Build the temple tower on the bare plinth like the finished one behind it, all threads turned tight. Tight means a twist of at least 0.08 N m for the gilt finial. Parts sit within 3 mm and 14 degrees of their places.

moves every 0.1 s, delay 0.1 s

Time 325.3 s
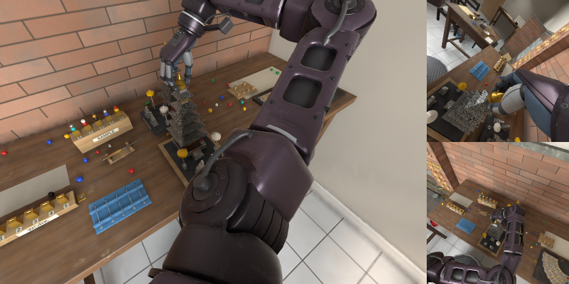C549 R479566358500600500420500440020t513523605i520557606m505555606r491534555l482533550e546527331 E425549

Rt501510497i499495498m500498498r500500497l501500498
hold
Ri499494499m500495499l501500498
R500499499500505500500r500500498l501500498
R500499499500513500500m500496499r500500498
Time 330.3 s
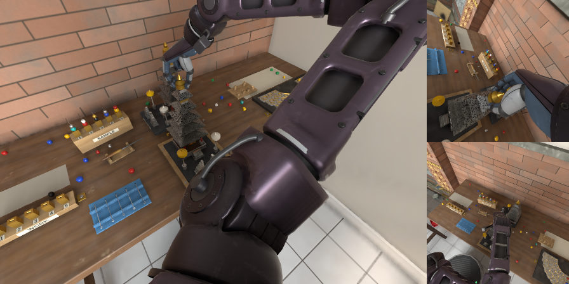C549 R479566358501600501409501541020t513524604i520556605m506556605r492534552l482533547e555513315 E425549

R499499498500544500500r500500498e478467485
R498500500500540501500i499495499r500500498l501501498e487489499
R499500500501545500500t502506499r500501498e488499510
R499499500501552500500e486508524
R499499500501557501500l500501499e477507530
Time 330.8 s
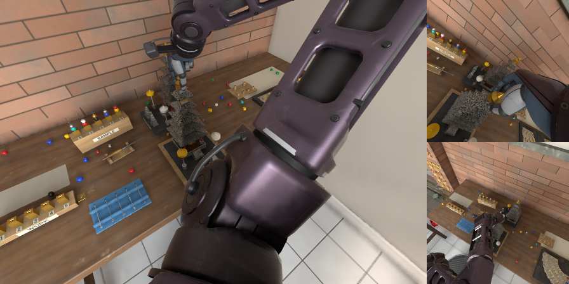C549 R479566358501600500465500594020t513524604i520556605m505556604r492534549l483534544e546498309 E425549

R499499500501558501500e459491521
R499499500501559501500e445478511
R499499500501558500500t500509498i499497499m501499500r499501499l499501499e436472500
R499500500500547500500e446479497
R499500500500532500500t501508498i499498499
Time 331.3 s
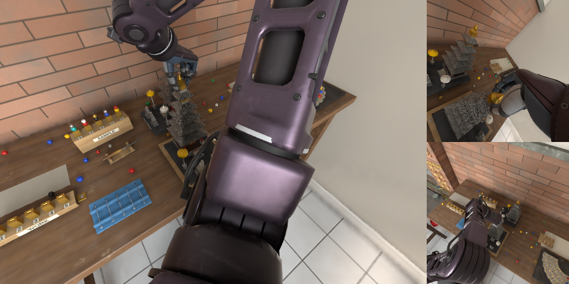C549 R480566359500600501557499582020t512522604i520555605m505555604r492535548l482535543e526493317 E425549

R500499500500511500500t501503500i500499500m500499500l501500500
R500499500500492501500t501499500i500501500m499500499r501499501
R500500499499471500500t502497500i500503500m499502499
R501500499499455500500t502496500i500505500m499504500
R501500499499445500500t501496500l500499500e563527501
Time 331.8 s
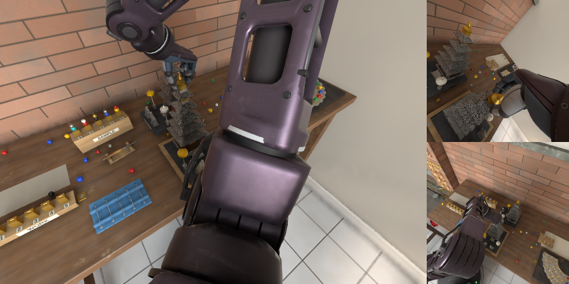C549 R480566359501600500543499590026t513519605i520557605m505557604r492534548l482535543e527492316 E425549

R501499498500443500500e571545507
R499500498500442500500i500502500r500500501l500499502e568558509
R498500499500442500500m501502500r499500503l501498502
R498500499500443499500l500499504e539543497
R499499499500443499500m501502501
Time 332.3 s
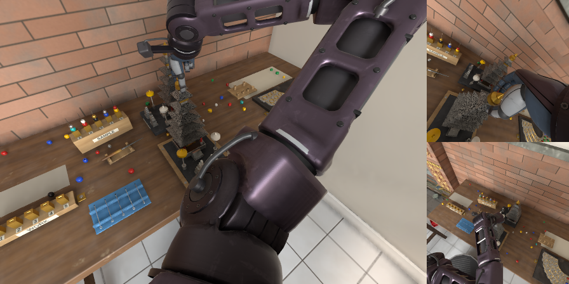C549 R479566358500600500457500590032t513517605i520561605m505560604r492534550l482533545e552511317 E425549

R499499499500442499500r500501503l500500502
R499499500500441500500l500500501
R499500500501441500500i500501500r500500503l500500501
R498500499501442500500t500504500i500498501m500496500r500499503l500500503e485529526
R498500499501442499500t500506500i500496501m500495500r500499502e476508525
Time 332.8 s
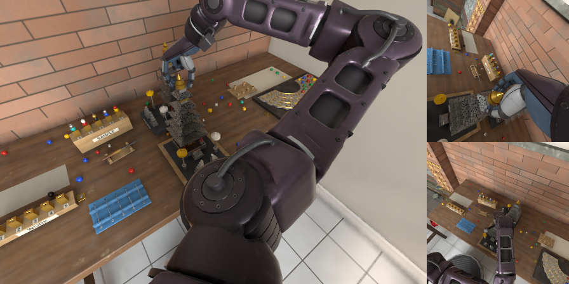C549 R479566358500600500401500514033t513517605i520561605m505562605r492535554l482533548e559532322 E425549

R499499499500443499500i500495500m500494500e469490523
R499500499500453499500t500505500i500493500m500494500e470480517
R499500499500467500500t500505500i500493500m500494500e475471507
R499500499501482500500i500499500m500500499e484475501
Rt500504499i500497499m500498499l501500499
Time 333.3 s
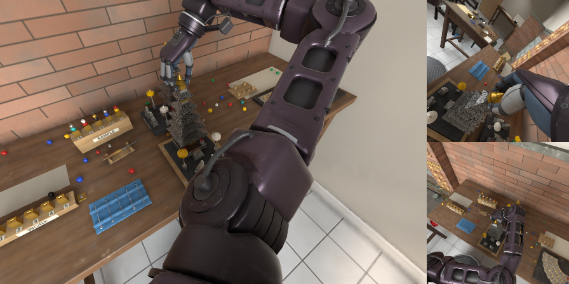C549 R479566358500600500421500439020t513523605i520556606m505554606r492534556l482533550e546525331 E425549

Rt501509497i499495498m500496498r500500498l501500498
R500500499500500500500
Ri499494498r500500497l501500498
R500499498500503500500l501500498
R500499498500511500500r500500498
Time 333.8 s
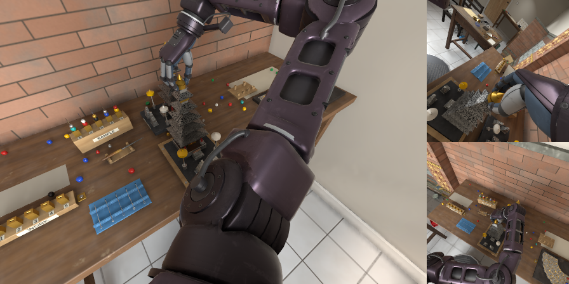C549 R479566358500600501421500438019t513524604i520556606m505554605r492534553l483533548e545524331 E425549

R500499498500523500500r500500498l500500498
R500499498500539500500
R501499498500551500500r500500498l500500498e525487472
R500499498500557500500e524488471
R500499499500558500500r500500498l500500498e517483471
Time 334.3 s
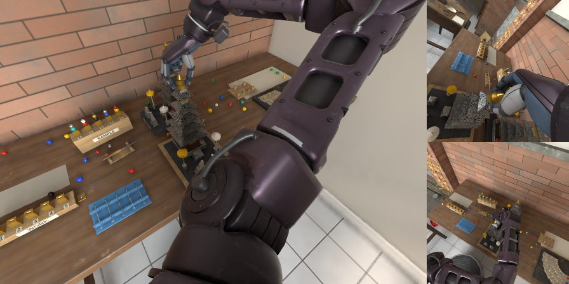C549 R480566358501600500400501491019t512524604i520555605m505555605r492534550l482533545e552519323 E425549

R500499499501559500500e499459467
R500499499501556500500e478440465
R499499498501549501500r500501499l500501499e473450475
R498499498501541501500e480474490
R499500499501542501500e486491502
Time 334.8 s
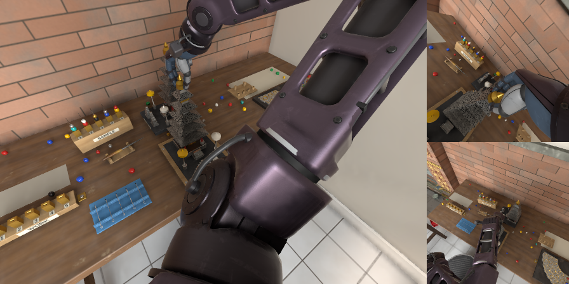C549 R480566358501600500432501574019t512524604i520556605m505555605r492534548l482534543e550500308 E425549

R499499499500548500500e486501515
R498499499501555500500t502507498r499501499l500501500e481508528
R499499500501558500500
R499499500501559500500
R499499499501558500500e439475506
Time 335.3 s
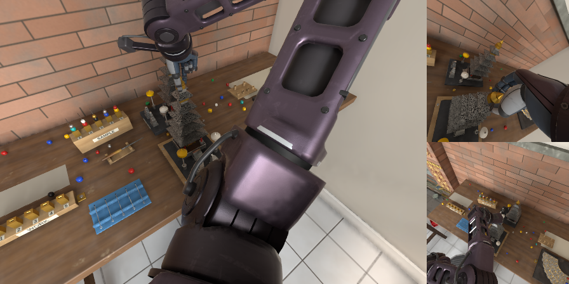C549 R480566358500600500522500597019t513523604i520554605m505553605r491535547l482535543e535496316 E425549

R498499499501553500500t502510498i499496499m500498499r500501499e442479501
R498499499500540500500
R499499500500523500500t502505499i500498499m500499499
R500499500500501500500t501500500i500499500m500499500r500499500
R499499500500481500500t500498500i500501500m500501500
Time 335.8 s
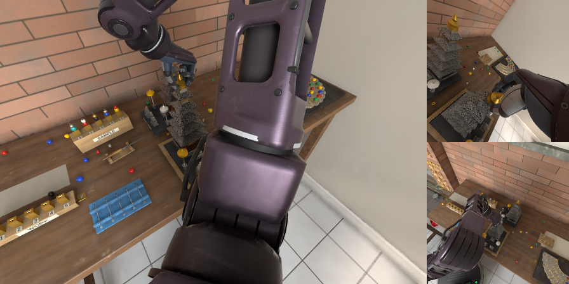C549 R480566358501600501570499571020t512522604i520555605m505554605r491536547l482535543e518491317 E425549

R499499500499461500500t501496500i500504500m500504500
R500500499499449500500t500494500i500506500m500507500r500500501l500500501e555519498
R500500499500443500500m500508500r500500503l500500502e566533502
R500500498500442501500t500498500m500505500r500499503l500499503e568549505
R499500499500442500500m500502500r500499505l501498504e562558506
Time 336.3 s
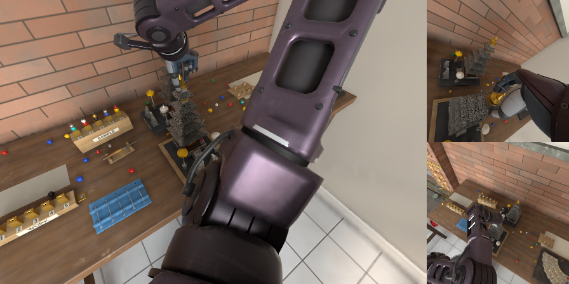C549 R480566359500600500505500600033t512516604i520561605m505561605r491535549l481535544e537498317 E425549

R499500499500443500500r500499504l500499502
R498499499500443499500r500500504l500500501e533542499
R499499499500442500500r500500502l500500501
R499499499500442500500r500500502
R499500500500442500500
